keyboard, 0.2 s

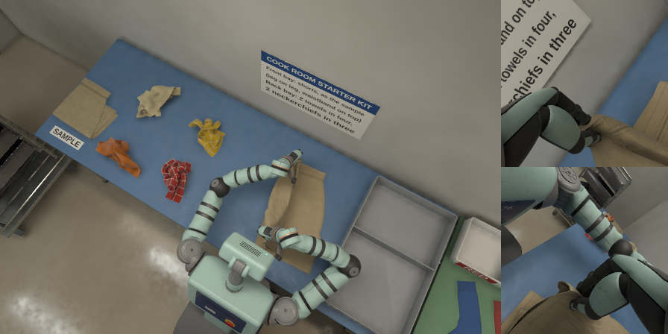R 25 1526 248, 1 100 0, -85 1 52, 0, tips 11 25 104, 17 37 104, 3 39 105. L 181 1582 618, 11 97 23, -63 25 -74, 0, tips 14 -24 104, 18 -37 104, 4 -34 103. Base. Camera 1707, -2 94 34, 100 2 0

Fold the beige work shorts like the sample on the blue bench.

R> a16 r12 w8 q1 x1 L> a10 r7 w6 k1
